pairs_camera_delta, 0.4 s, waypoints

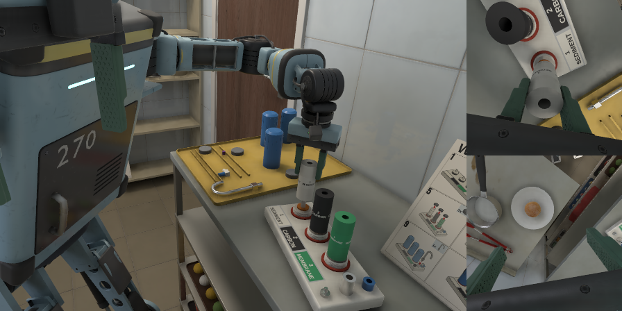R -124 -9 243, -4 90 44, 30 -41 86, 110. L 180 37 799, -3 89 45, -89 -23 39, 39. Base. Camera 536, 4 -90 -44

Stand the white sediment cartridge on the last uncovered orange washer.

R: position x=+0 y=+0 z=+0 | L: position x=+1 y=+5 z=+3 rotation rx=+0.0 ry=+0.0 rz=-0.1 grip=-8 | base forward=+0 left=+0 turn_left=+0.0
